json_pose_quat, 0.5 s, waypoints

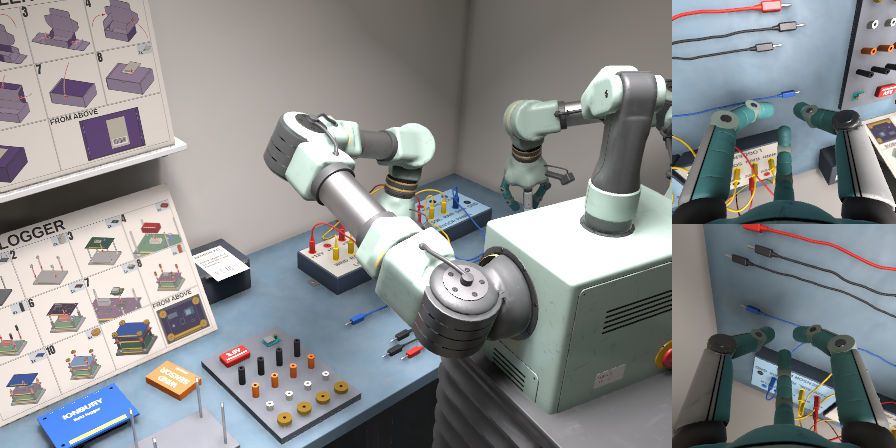R 541 -318 125, 15 -24 -96, 4 97 -23, 25, tips 0 -21 146, 18 10 147, -18 11 146. L 467 83 128, -5 24 -97, -60 77 22, 26, tips 0 21 146, 19 -11 147, -18 -10 146. Base. Camera -603 701 910, 78 -38 -49, -44 -90 0
{"right": {"position": [0.541, -0.318, 0.125], "rotation": [0.076, 0.012, 0.990, -0.119], "gripper": 0.025, "thumb": [0.000, -0.021, 0.146], "index": [0.018, 0.010, 0.147], "middle": [-0.018, 0.011, 0.146]}, "left": {"position": [0.467, 0.083, 0.128], "rotation": [0.015, -0.317, 0.940, 0.124], "gripper": 0.026, "thumb": [0.000, 0.021, 0.146], "index": [0.019, -0.011, 0.147], "middle": [-0.018, -0.010, 0.146]}, "base": [0.000, 0.000, 0.000]}

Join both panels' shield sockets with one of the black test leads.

{"right": {"position": [0.481, -0.385, 0.052], "rotation": [0.042, -0.112, 0.929, -0.351], "gripper": 0.026, "index": [0.018, 0.011, 0.147], "middle": [-0.018, 0.010, 0.146]}, "left": {"position": [0.380, 0.072, 0.053], "rotation": [-0.080, -0.212, 0.911, 0.345], "index": [0.019, -0.010, 0.147]}}
